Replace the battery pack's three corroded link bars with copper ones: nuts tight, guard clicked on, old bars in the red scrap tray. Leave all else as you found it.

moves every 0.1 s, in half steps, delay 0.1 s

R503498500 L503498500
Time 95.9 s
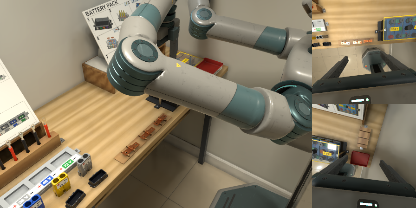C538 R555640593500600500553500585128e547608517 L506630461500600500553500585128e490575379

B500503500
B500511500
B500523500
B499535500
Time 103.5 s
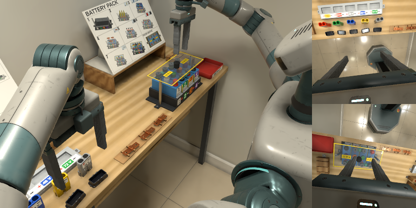C538 R525644525499600492442493419060e604612526 L457630358500600500553500585128e452584276

R498558527e513486499
R499544513e513490499
R500522503e503498500
R499508499
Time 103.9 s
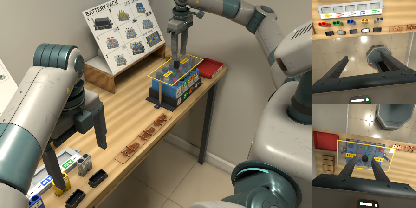C538 R525653530501600500441500419060e606609526 L457630358500600500553500585128e452584276

hold
hold
R501498499500502500500
hold
hold
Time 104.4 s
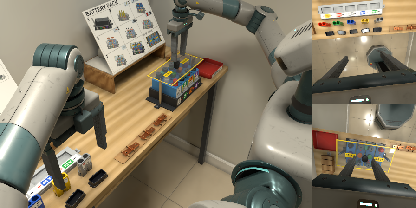C538 R525654530500600500441500419060e607609526 L457630358500600500553500585128e452584276

hold
hold
R503498497
R501496496 L503498497
L503496494
R501496496
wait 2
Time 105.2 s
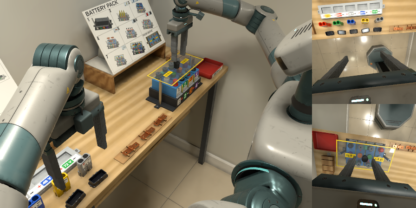C538 R525653530500600500441500420060e607609526 L457630358500600500553500585128e452584276

hold
R499512499500498500488
R494526497
R493540496
R494546497
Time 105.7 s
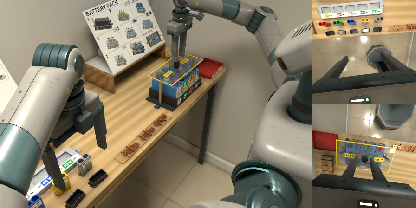C538 R524655529500600500441500419048e607610526 L457630357500600500553500585128e452584275

R497542497
R501534499
R501520499
hold
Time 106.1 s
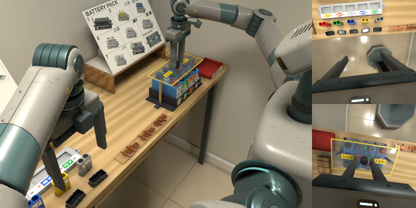C538 R523663529500600500441500419048e607613526 L457630357500600500553500585128e452584275

L501500499
hold
R500498497501500501460
R500498497501500501460
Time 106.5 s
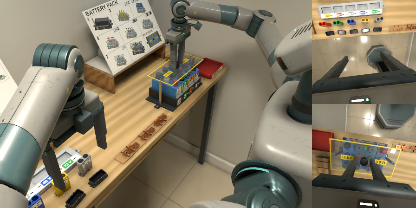C538 R523664529500600500441500419048e607613526 L457630357500600500553500585128e452584276

R501498499500500500464
hold
L501498499
hold
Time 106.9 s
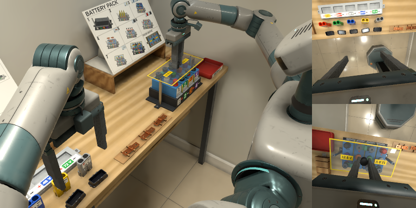C538 R523664529500600500441500419029e607613526 L457630357500600500553500585128e452584276

hold
R501488499
R501476499
R500458497
R494442491
R473448476e465472496
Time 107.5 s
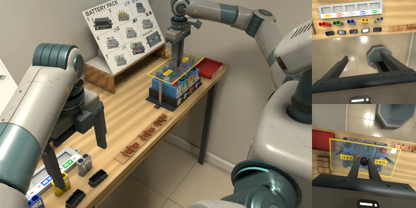C538 R523661529500600500441500419029e607612526 L457630358500600500553500585128e452584276

R448458459
R420474439
R401486426
R390494417
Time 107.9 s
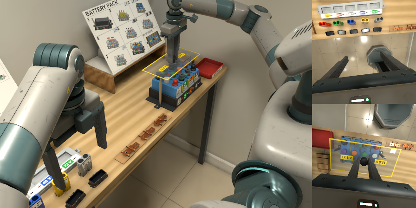C538 R516654524500600500441500419029e599608525 L457630358500600500553500585128e452584276

R387496415
R386496413
R386496413
R386496413e380486453
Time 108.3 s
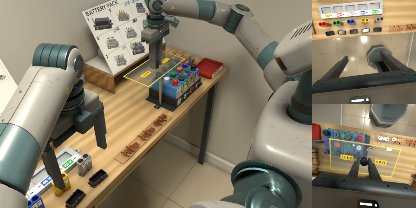C538 R497654511501600500441500419029e579606522 L457630358500600500553500585128e452584276

R386496413e381484446
R386496413
R387498415
R387498415
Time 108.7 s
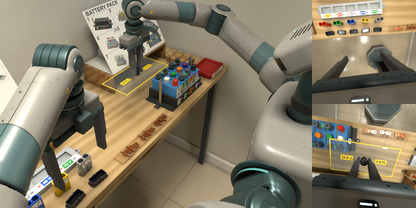C538 R478654496501600500441500419029e559604513 L457630357500600500553500585128e452584276

R389502416
R397518422
R410542432
R438578452
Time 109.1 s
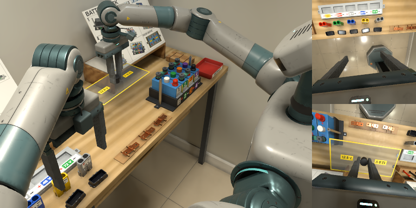C538 R458655483501600500441500419029e540603501 L457630357500600500553500585128e452584276

R463608472
R486630489
R499638499
R503628500
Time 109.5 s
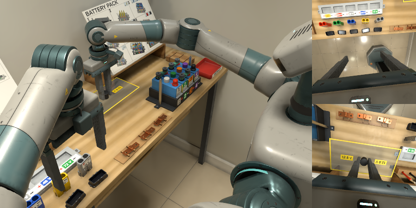C538 R449671476501600500441501419029e532611495 L456630357500600500553500585128e452584276

R504614501
R503586500
R503562500
R503540500
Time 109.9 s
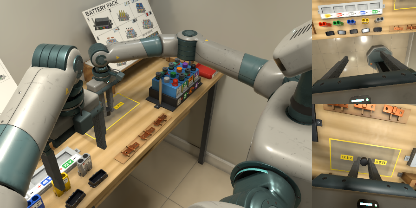C538 R449691476501600500441500419029e532622496 L456630357500600500553500585128e452584276

R503526500
R504514501
hold
hold
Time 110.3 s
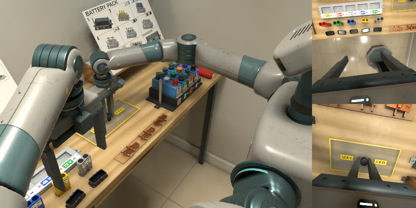C538 R449697476500600500441500419029e532626496 L457630357500600500553500585128e452584276

R503500500500500500519
hold
hold
hold
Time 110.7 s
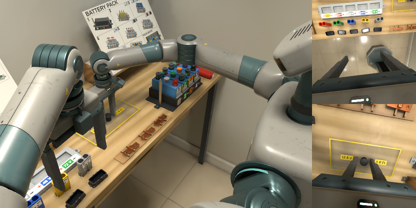C538 R449697476500600500441500419048e532626496 L457630357500600500553500585128e452584276

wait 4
R504498501
hold
hold
hold
R504480501
R504462501
